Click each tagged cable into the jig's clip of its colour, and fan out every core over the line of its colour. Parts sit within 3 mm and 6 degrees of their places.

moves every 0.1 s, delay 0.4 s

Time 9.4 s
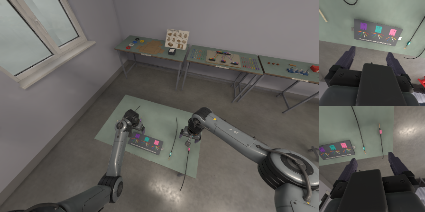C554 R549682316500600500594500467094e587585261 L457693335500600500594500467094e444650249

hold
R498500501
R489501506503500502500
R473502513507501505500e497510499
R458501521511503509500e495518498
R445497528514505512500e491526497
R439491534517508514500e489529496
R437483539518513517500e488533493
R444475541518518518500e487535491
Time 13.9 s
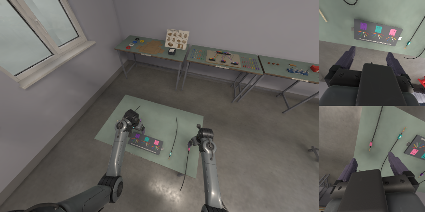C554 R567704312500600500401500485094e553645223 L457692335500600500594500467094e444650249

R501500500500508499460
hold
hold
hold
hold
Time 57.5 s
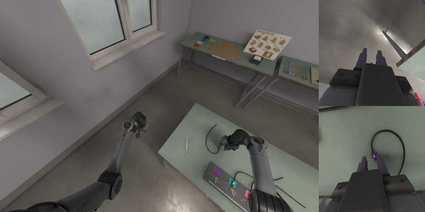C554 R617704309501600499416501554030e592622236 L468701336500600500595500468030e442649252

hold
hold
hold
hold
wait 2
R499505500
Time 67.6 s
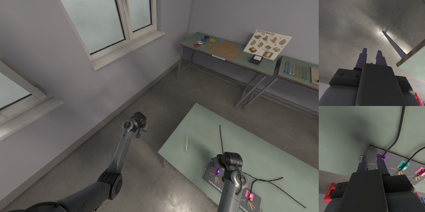C554 R591703279501600500600499495030e550653200 L468701336500600500595500468030e442649252

R483501521500460500500
R482501521500460500500
R484500521500460500500
R484500521500460501500
R483501521500461501500
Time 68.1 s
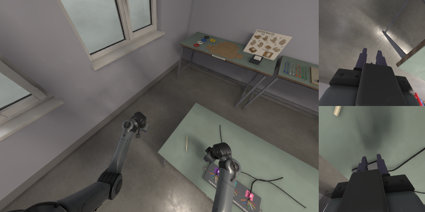C554 R582703291500600500575500567030e551650209 L468701336500600500595500468030e442649252

R483501521501461500500e513487523
R484500521501460500500e516486525
R485500521500460500500e516485525
R483500521500460500500e515483524
R483500521500460500500e515481524
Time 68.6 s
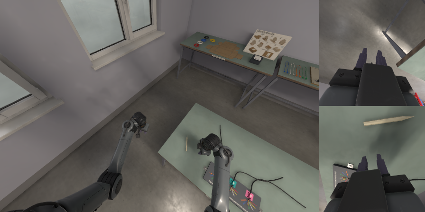C554 R572704302500600500506500600030e555646220 L468701336500600500595500468030e442649252

R483501521500461501500e513479525
R484501521500461501500e510478525
R485500520500463500500
R486500518500467500500
R489500513500475501500
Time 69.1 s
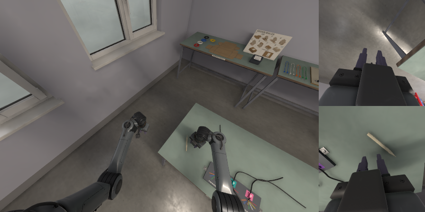C554 R563704314501600500434500575030e564637234 L468701336500600500595500468030e442649252

R493500508500484500500
R496500504501491500500
hold
hold
R500500500500500500500
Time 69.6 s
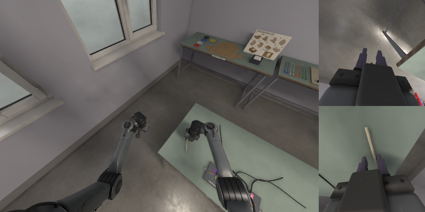C554 R556704323500600499403500525030e567626247 L468701336500600500595500468030e442649252

hold
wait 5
R500506501
R500513501
R500519500
R500521500
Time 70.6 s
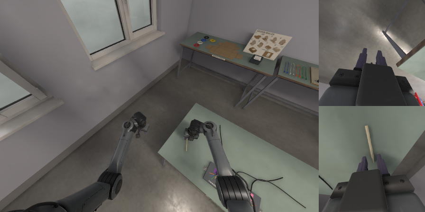C554 R555704324500600500402500520030e567625248 L468701336500600500595500468030e442649252

R500517501
R500511501
R501505500500500500500
hold
R500501500
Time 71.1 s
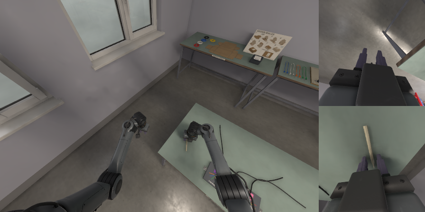C554 R555713324500600500402500520030e566625248 L468701336500600500595500468030e442649252

hold
R500501500500500500470
hold
hold
hold
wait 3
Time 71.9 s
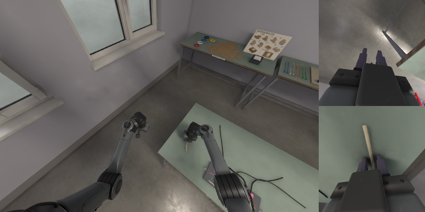C554 R555715324500600500402500520030e565624249 L468701336500600500595500468030e442649252

hold
R499500500
R499495500
R499487499500501500500
R501475499500503500500
R503468497500507500500e503505494
R508474493499518500500e500510491
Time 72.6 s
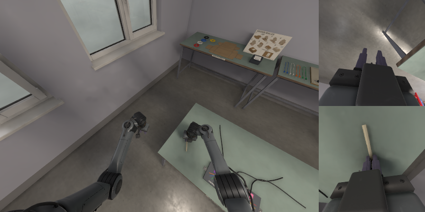C554 R555715324500600500402500520008e565624249 L468701336500600500595500468030e442649252

R511485488499528500500
R512493486500533500500e493518483
R513498486500534500500e488521479
R513501485499535500500e487519480
R512501485499535500500e488516481
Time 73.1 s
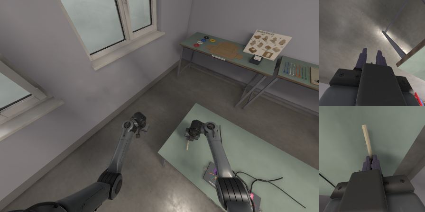C554 R557702323500600500406500534008e567627246 L468701336500600500595500468030e442649252

R513500486500534500500e489515482
R513500486500534499500e489514482
R513500486500534499500
R512500487500534500500
R512501487500533500500
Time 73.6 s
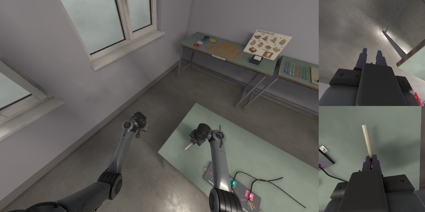C554 R564701315500600500446500584008e561637235 L468701336500600500595500468030e442649252

R513500486500533500500
R513500486500534500500
R512500486500534500500
R513500486500534500500
R513500487499533500500
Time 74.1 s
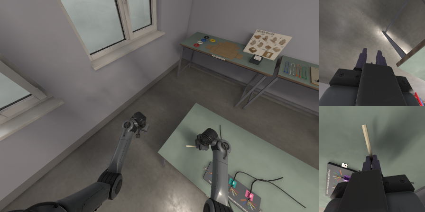C554 R571701307500600500509500600008e556644226 L468701336500600500595500468030e442649252

R513500487499533499500
R513500486500534499500
R513500485500534500500
R513500486500534500500
R512500487500534500500
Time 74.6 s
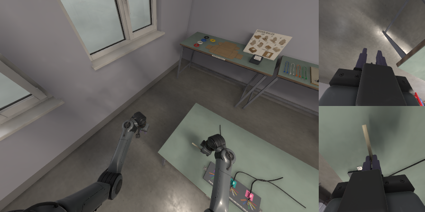C554 R578701300499600500568501573008e553648217 L468701336500600500595500468030e443649252

R512500487500533500500
R512501487500532499500
R512500488500529499500
R509500491500521500500
R505500495500513500500
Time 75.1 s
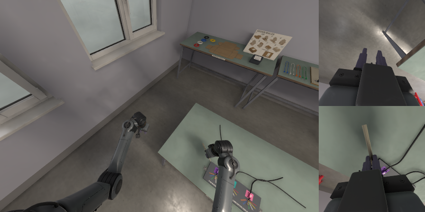C554 R585700292500600500599500515008e552650210 L468701336500600500595500468030e442649252

R502500498500506500500
R500500499500502500500
hold
hold
B500501499
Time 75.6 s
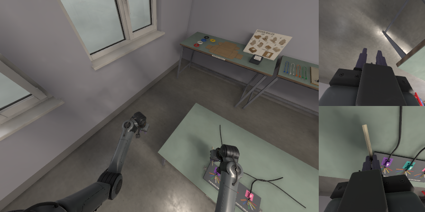C554 R591701286500600500595500469008e553651205 L468701336500600500595500468030e442649252

B501505491
B503513475
B505522458
B507529446
B508534438
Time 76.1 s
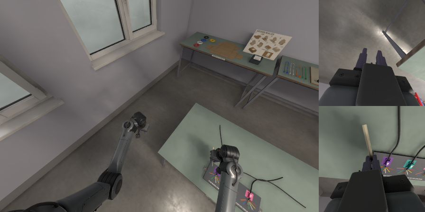C554 R591701286500600500595500467008e553652205 L468701336500600500595500468030e442649252

B509535435
B508533439
B507528448
B505521460
B503512476
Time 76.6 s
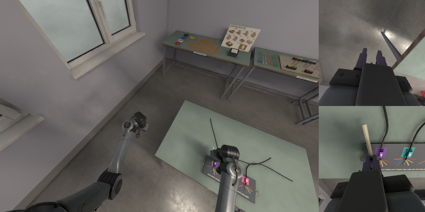C554 R591701286500600500595500467008e555652205 L468701336500600500595500468030e443649250

hold
hold
hold
hold
hold
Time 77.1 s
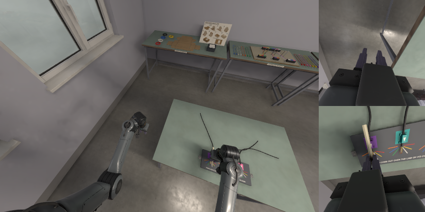C554 R590701286500600500595500467008e553652204 L468701337500600500595500468030e443649252

hold
hold
R501499502507500498500
R501497504514500495500
R501496504521500493500
R502495506526500491500
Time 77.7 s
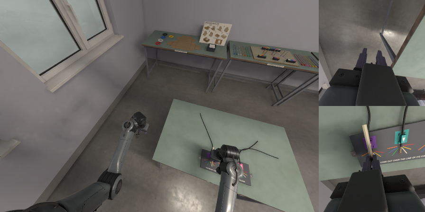C554 R591701286500600500595500467008e553652205 L468701336500600500595500468030e442649252

R502495506528500490500
R501495505528500490500
R500498503527500491500
R500502502523500492500
R500505501515500495500
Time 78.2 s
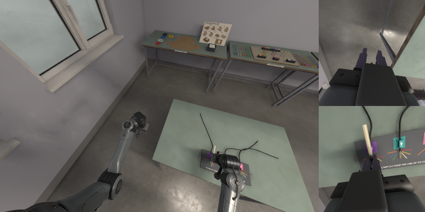C554 R591699288508597524595500467008e550653190 L468701336500600500595500468030e443649252

R500507500506500498500
R501505501
hold
R500500500
hold
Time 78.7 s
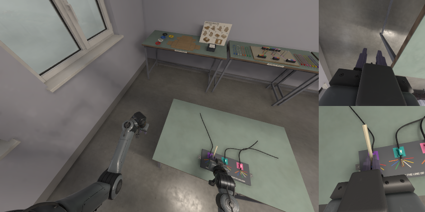C554 R591699290523572566594500467008e551651168 L468701336500600500595500468030e443649252

hold
Re517498495
Re537494490
Re545491491
Re546489494
Re545487497
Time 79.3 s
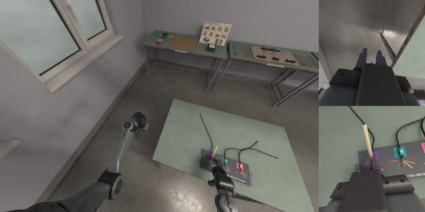C554 R592700290523571566594500467008e551651168 L468701336500600500595500468030e442649252

Re544485500
Re542483503
Re540482506
Re539481509
Re536481511
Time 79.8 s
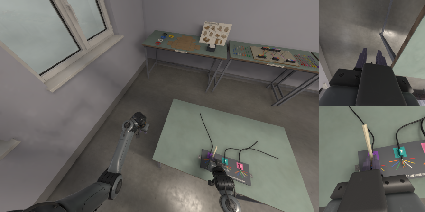C554 R591700290523571566594500467008e574646164 L468701336500600500595500468030e442649252

Re533480513
Re530480514
Re527480515
Re525480516
Re522481517
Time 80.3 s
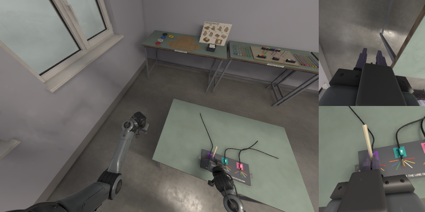C554 R592700290523571566594500467008e596636168 L468701336500600500595500468030e442649252

Re520481517
Re518482518
Re515483517
Re513483517
Re512484517
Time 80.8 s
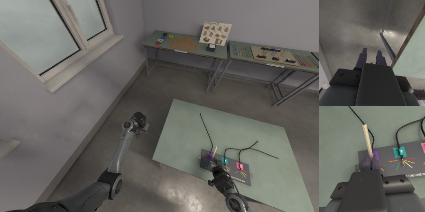C554 R592700290523571567594500467008e610625177 L468701336500600500595500468030e442649252

hold
Re503496504
hold
hold
hold
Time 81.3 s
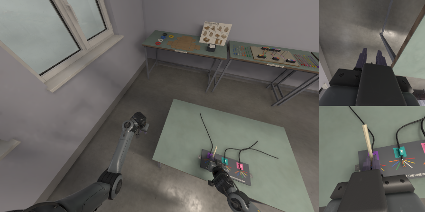C554 R592700290523571567594500467008e619616186 L468701336500600500595500468030e442649252

R500504500
R500507500501500500500
R499507500
R499505500
R500503500
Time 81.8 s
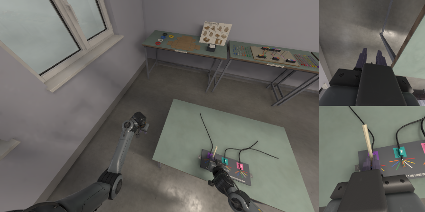C554 R592700290523571566594500467008e619614187 L468701336500600500595500468030e442649252

hold
hold
hold
hold
hold
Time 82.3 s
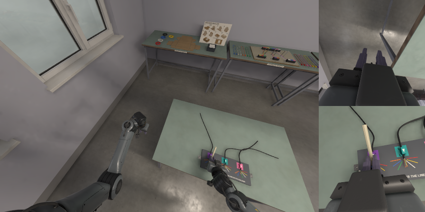C554 R591703290523570567594500467008e618616188 L468701336500600500595500468030e443649252

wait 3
R500499496
R500499492
R500502492
R499505495
R499506498
R500505500
hold
hold
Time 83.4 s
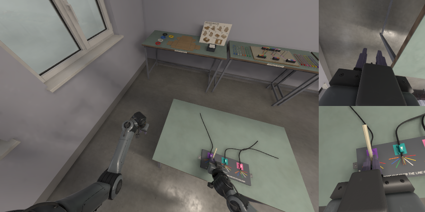C554 R592703288523570567594500467008e619616186 L468701336500600500595500468030e442649252

R500501500
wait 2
R500496501
R501492502
R502494506
R501498509
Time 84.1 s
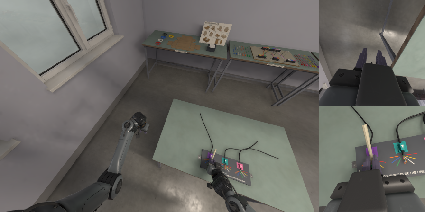C554 R591705287523571567594500467008e618617186 L468701336500600500595500468030e442649252

R500502507
R500504502
hold
hold
hold
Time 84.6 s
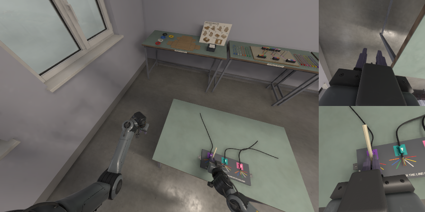C554 R592703289523570567594500467008e618616187 L468701336500600500595500468030e442649252

R499501500499501500500
R498501500499506500500
R498501501500511500500
R497501502501515500500
R497501502501518501500e487515513
R496501503501520502500
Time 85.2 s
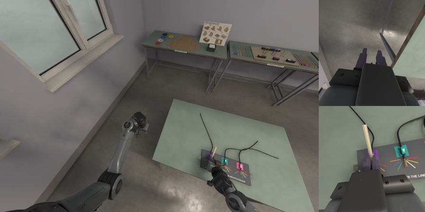C554 R592704290524571567594500466008e618617188 L468701336500600500595500468030e442649252

R496501504501521502500
R496500504502521501500
R496500505502520501500
R496499505502520501500
R497499505502520501500
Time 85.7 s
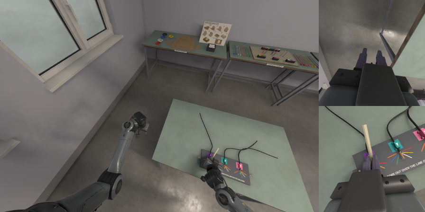C554 R593704290543571556580498441008e612624193 L468701336500600500595500468030e442649252

R496499507502518501500
R497499507502514501500
R497499507503508501500
hold
hold
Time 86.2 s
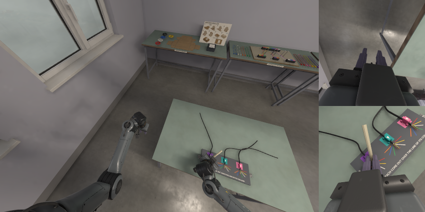C554 R593704289561571536553498415008e604630204 L468701336500600500595500468030e442649252

hold
R497499508
R496499510
hold
R497499508
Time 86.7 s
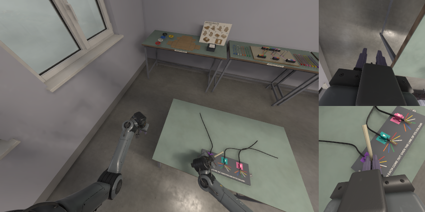C554 R593704290565570528541498409008e601631208 L468701336500600500595500468030e442649252

hold
hold
R497499507
hold
hold
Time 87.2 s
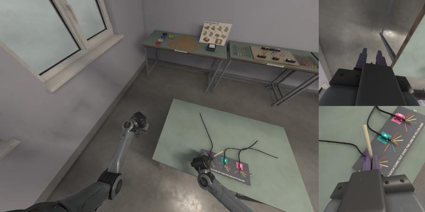C554 R593704291565571527541498409008e600632209 L468701336500600500595500468030e442649252

R498499507502499501500
R499498504502496501500
R500496502503492501500
R502496499502484500500
R502497497500476500500e521488470
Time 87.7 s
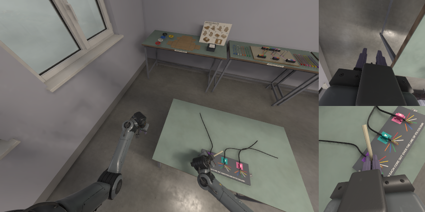C554 R593704291565571527541498409008e600632209 L468701336500600500595500468030e442649252

R501498498500471500500
R500498500500470500500
R499498500500470501500
R498499499500472501500
R499499498500479501500e516480489
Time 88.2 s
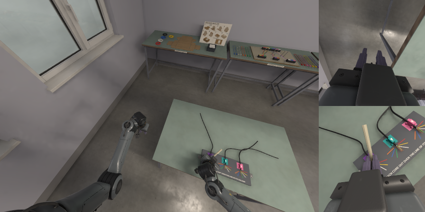C554 R593703291554571546566499425008e607629200 L468701336500600500595500468030e442649252

R499500499500487500500
R499501500500493500500
R499503500
R501504500
R501504500
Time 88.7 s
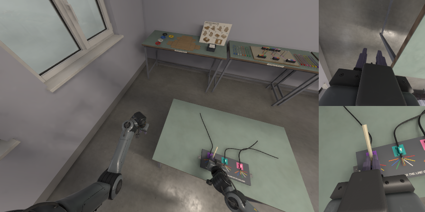C554 R593702290526571566593500463008e617618187 L468701336500600500595500468030e442649252

R500502500
R499500500500501500500
R497500501500503500500
R495500503500506500500
R493500504501507500500
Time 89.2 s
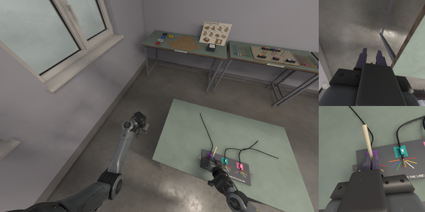C554 R592703290523571567594500467008e618617186 L468701336500600500595500468030e443649252

R493500505501507501500
R494500504
R496500502501502501500
hold
hold
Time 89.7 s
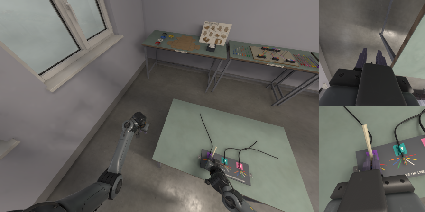C554 R592703290529571564592498460008e615620188 L468701336500600500595500468030e442649252

R499498500501496501500
R502497499501492501500
R506497497500493501500
R507497497500494501500
R504500498500496500500
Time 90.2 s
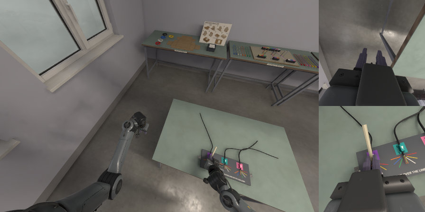C554 R591703291531571564590499457008e614621189 L468701336500600500595500468030e442649252

R501503500
R500504500
R500503500
hold
R499500500
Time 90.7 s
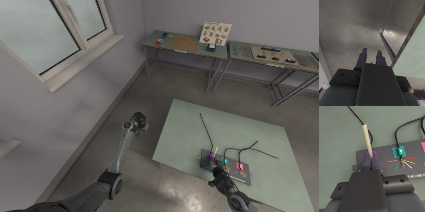C554 R593702290523571567594500467008e618617185 L468701336500600500595500468030e442649252

R497500501
R495500501
R494501501
R493501502
hold
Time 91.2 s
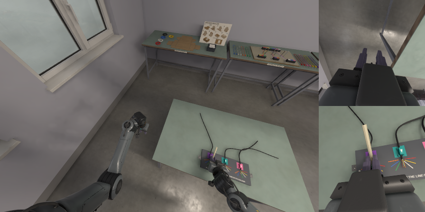C554 R593703290524571567594500467008e617617186 L468701336500600500595500468030e443649252

hold
R492501502
R491501502
hold
hold
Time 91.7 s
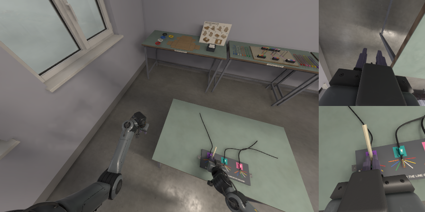C554 R593703290525571566594498467008e617618186 L468701336500600500595500468030e442649252

hold
R496501501
R498500500
R500500500
R502501499
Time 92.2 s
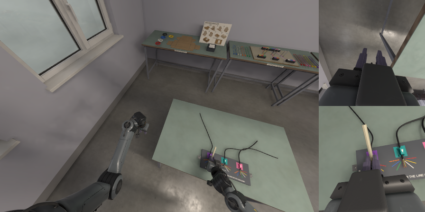C554 R592703290525571566594498467008e616618186 L468701336500600500595500468030e442649252

hold
R501501500
hold
R502500500
R503500500500495500500
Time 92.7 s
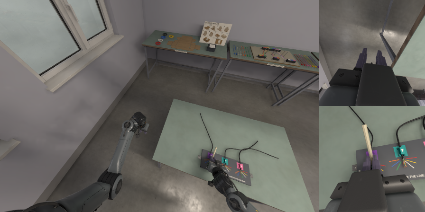C554 R593704290523571567594500467008e617618186 L468701336500600500595500468030e443649252

R503500500500489500500
R504500500500484499500
R505500500500481498500e510484500
R506500500500480498500
R507501501500480498500
R506501501500480498500
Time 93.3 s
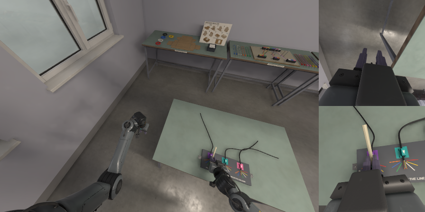C554 R592704290517571569597502475008e619616185 L468701336500600500595500468030e443649252

R505500501500480498500
R506500502500480497500
R507500502501480497500
R507500503501483498500
R507500503500487498500
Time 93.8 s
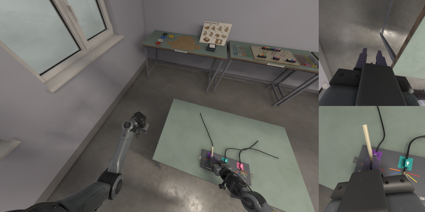C554 R591704290490571570599502512008e623609185 L468701336500600500595500468030e443649252

R506500503500493498500
R506499503501498498500
hold
hold
R508500504
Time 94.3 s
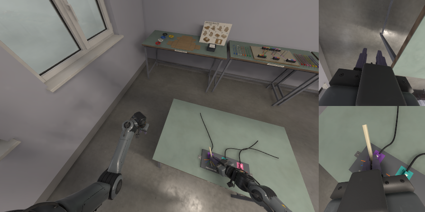C554 R591704290468571563590502543008e624606189 L468701336500600500595500468030e443649252

R510500505
R509500505
hold
hold
hold
